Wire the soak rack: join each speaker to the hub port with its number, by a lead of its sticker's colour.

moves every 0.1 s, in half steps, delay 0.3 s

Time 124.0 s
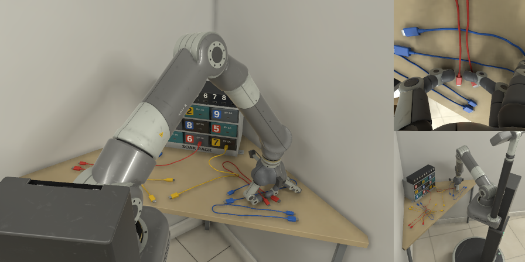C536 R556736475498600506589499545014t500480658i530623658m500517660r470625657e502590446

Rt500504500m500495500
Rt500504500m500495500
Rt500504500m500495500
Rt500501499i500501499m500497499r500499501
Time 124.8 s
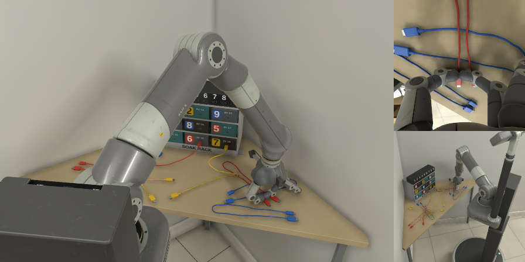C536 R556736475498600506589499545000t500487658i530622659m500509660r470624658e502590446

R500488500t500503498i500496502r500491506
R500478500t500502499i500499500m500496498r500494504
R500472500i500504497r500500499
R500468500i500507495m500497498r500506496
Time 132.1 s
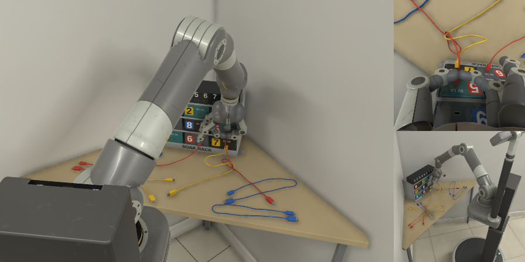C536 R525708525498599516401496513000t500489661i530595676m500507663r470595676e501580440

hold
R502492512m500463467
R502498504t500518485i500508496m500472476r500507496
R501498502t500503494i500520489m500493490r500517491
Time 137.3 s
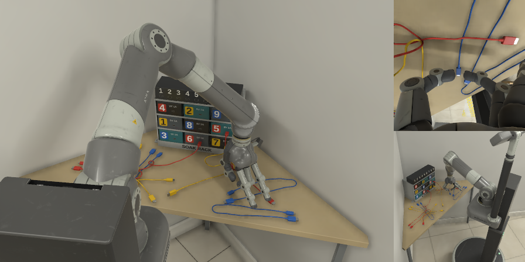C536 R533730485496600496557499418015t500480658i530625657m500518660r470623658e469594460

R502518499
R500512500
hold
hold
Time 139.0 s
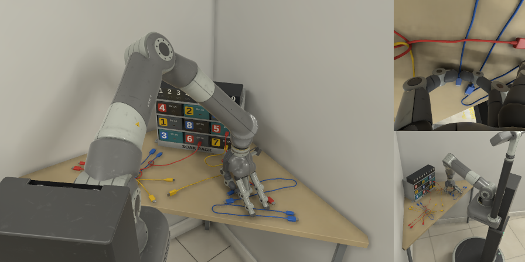C536 R533737484496600496558499418002t500485658i530624658m500510660r470623659e470598462

R498480501i500492506r500492506
R500472500i500492506m500497498r500492505
R500466500t500501500i500492505m500498500
R500466500i500492505r500499501
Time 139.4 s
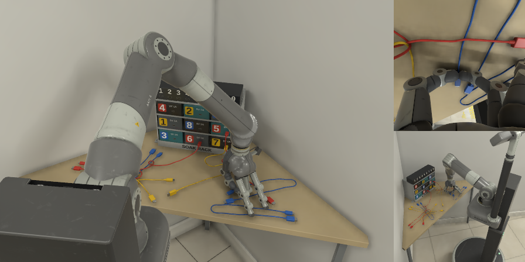C536 R532736484497600496558498418000t500486657i530617663m500508659r470614666e469597462

R500480500t500501500i500495503r500499500
Rt500502500i500499500m500498499r500501499
R500500500i500502499r500504497
Rr500502498
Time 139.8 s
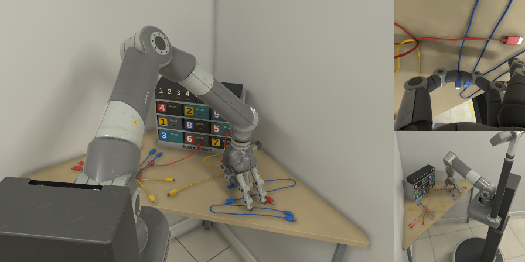C536 R532730484497600496558499418000t500487657i530609669m500507659r470608670e468593460

R497500499i500503499r500501499
R486498491
R471496484500502500500
R455494479500504500500
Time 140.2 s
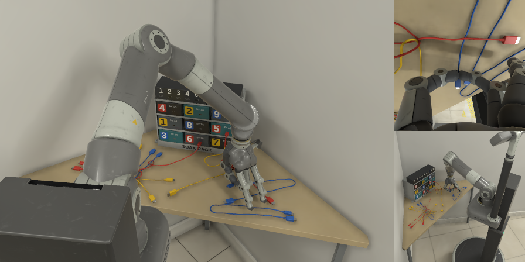C536 R532729484496600496558499418000t500487658i530609669m500508660r470611668e468593460

R444494476500506500500i500501499r500501500
R435494471500508500500
R427494469498506501500
R423494471498506501500
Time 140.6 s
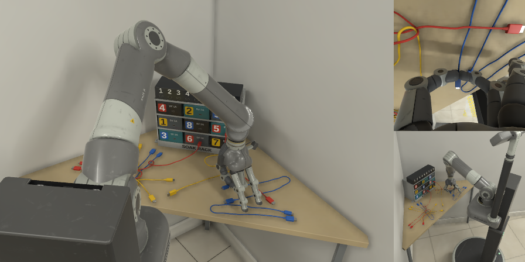C536 R525728480496600496556499417000t500487658i530610668m500508660r470609668e462588458

R422494476500508500500
R422494478500508500500
R421494479498506501500
R420494482498506501500
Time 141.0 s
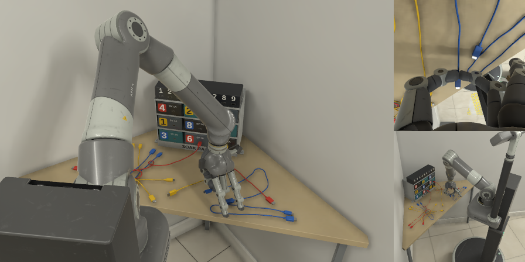C536 R509727474496600497551499414000t500487658i530611667m500508660r470611668e452581454

R421494483500506500500
R427496487500506500500t500502499i500498501m500497498
R435496489498504501500m500497499
R446498492498504501500i500498501
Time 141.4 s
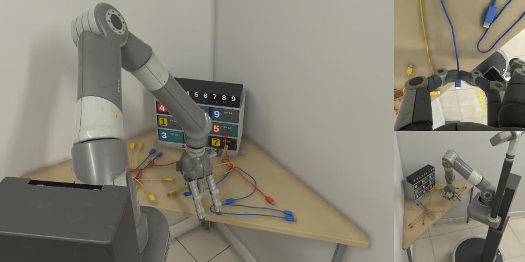C536 R491725470496600497546499411000t500487658i530611667m500508660r470611668e440575449

R460498497i500498501
R478498498i500500501
Ri500501500
Ri500501499r500500499
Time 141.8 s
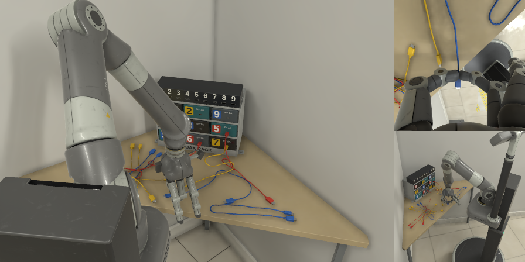C536 R478725468496600496543498410000t500487658i530609669m500507660r470611668e432573445

Ri500502498
Ri500501499
R501498497t500503499i500502499m500496498r500501499
R505490488t500506497i500499501m500491495r500500501
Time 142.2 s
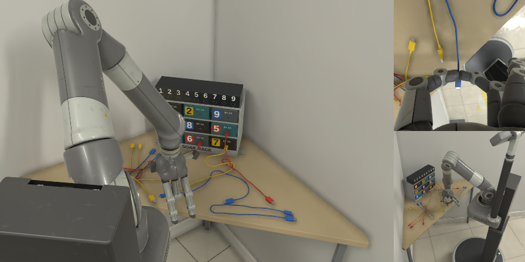C536 R476725467496600496543498410000t500487658i530609669m500507660r470610668e432573445

R509476479498498501500t500510494i500495503m500485490r500496503
R515458469496490502500t500511493i500493504m500483489r500493505
R520442462496482500500i500493504r500492505
R528426463492468498500t500512493i500492504m500481488r500493504
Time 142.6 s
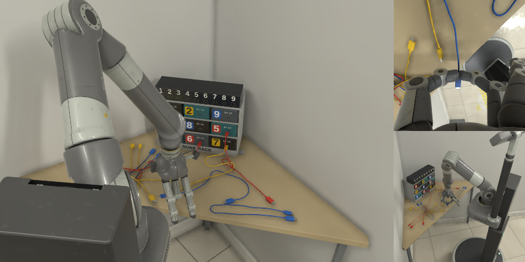C536 R477724466496600496543498410000t500488658i530611668m500507660r470611667e432572444

R530416466488454495500t500514491i500492504m500478484r500494503
R527414479487442493500t500516489i500493504m500475481
R524418490488434490500t500517489i500495502m500474481r500496502e480460438
R521426500490428490500t500514491i500499500m500477484e484466440
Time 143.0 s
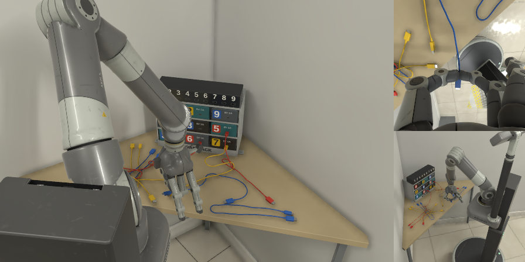C536 R482709458498600492560494420000t500488658i530602673m500507660r470602673e433559431

R516434509493424490500t500512492i500504498m500480486r500501499
R515444519494424489500t500510494i500508496m500483489r500505497
R511454526494422489500t500508495i500509495m500486492r500508495
R510464531497420490500t500506496i500509495m500490494r500509495
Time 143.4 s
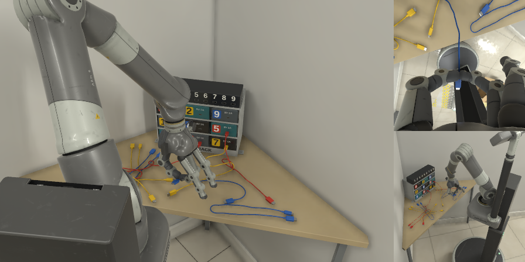C536 R487693456509599487587486453000t500489658i530596675m500507661r470599675e431552421

R509472534498422492500t500504498i500509495m500494497r500510494
R507480535499422494500i500509495r500509494
R506488537502422495500i500507495r500508495
R506494540503422496500i500505496m500493496
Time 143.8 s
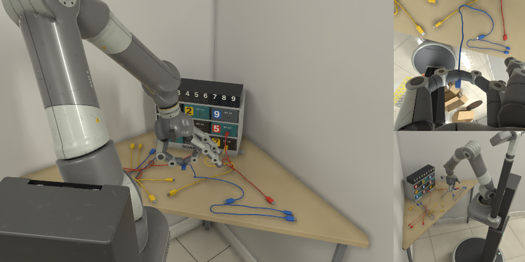C536 R490682462523597495596478518000t500489658i530607670m500507661r470606670e435545407

R506498540503424496500t500505497m500492495
R506504537502430499500i500501499m500491495
R504508534502436499500t500506496m500491494r500499500
R504510534502442499500
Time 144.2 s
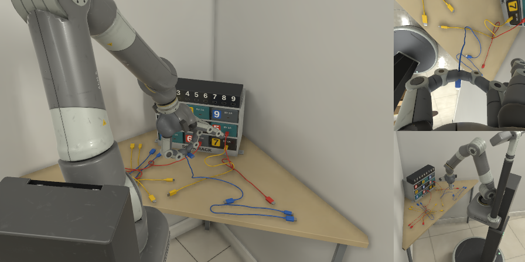C536 R491680469525596508573475564000t500488659i530614665m500507661r470615664e441542403

R504510532500446500500t500507496i500499501m500489493r500499501
R504512529501448502500
R504514529501448502500t500508495i500498502m500488492r500498501
R504518529500448500500
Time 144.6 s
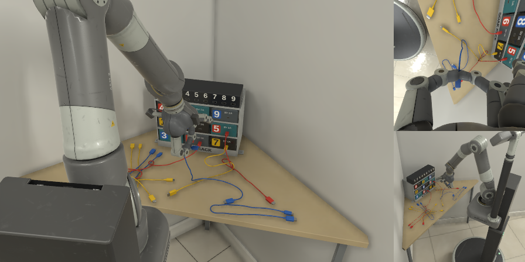C536 R492681478520596521532474591000t500489659i530615664m500507661r470615665e450542404

R502520533498446501500m500486491r500498501
R502524538497440499500t500509494i500498501r500499501
R505532543497432499500i500498501m500485490
R506538549496428497500
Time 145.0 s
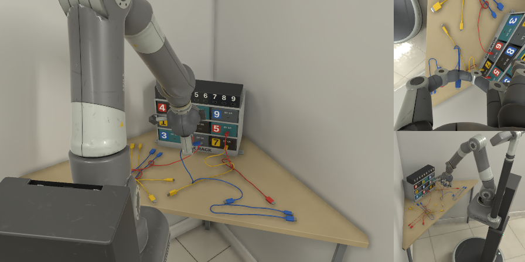C536 R493685486509596526489475596000t500489658i530614666m500507661r470613666e461544410

R507544555495426496500t500510493i500499501m500483489r500498501
R506548558494426494500
R508552562494430492500t500511493i500498501m500482488r500498501e538556568
R509554568493436488500
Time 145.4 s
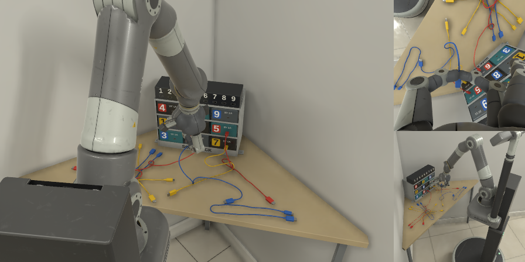C536 R494692496498597524442479578000t500489658i530612667m500507661r470612667e474551421

R509556577496444484500t500512492i500498501m500481487r500498501
R512550578497456486500
R513536570499472489500t500513492i500498501m500479486r500498502
R510522558501484493500
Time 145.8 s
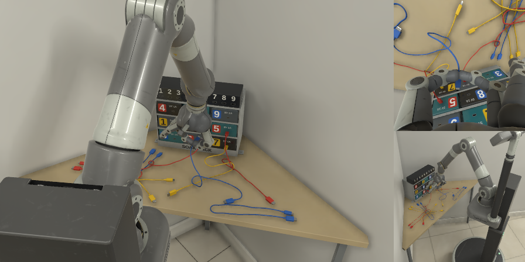C536 R495704510494599516409488540000t500489658i530609668m500507661r470610668e480565437

R509510543502492495500t500514491i500498501m500478485r500498502
R507504526t500512492i500499501m500481487
R503500510t500510493m500484489
Rt500508495i500499501m500487492
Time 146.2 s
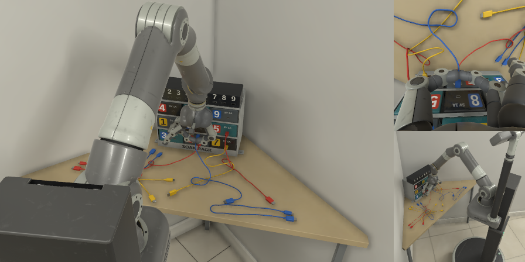C536 R498711524498599514402495521000t500489659i530607669m500507661r470609669e481575446

Rt500505497m500491495
Rt500504497i500503498m500493496r500503498
R501500506i500505497r500505497
R501498515501498497500
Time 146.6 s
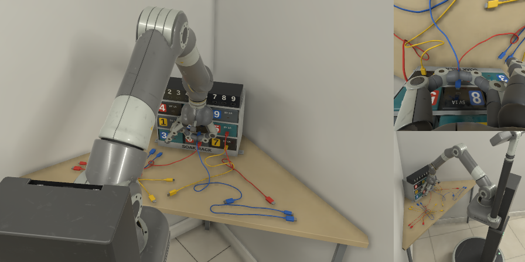C536 R499712527499599514402496521000t500489659i530607670m500507661r470607670e481576447

R502498517500496496500t500505497m500492495r500503498
R502498512
R503498510t500506496i500499500m500490494r500501499
R503500505t500507496i500498501r500499500
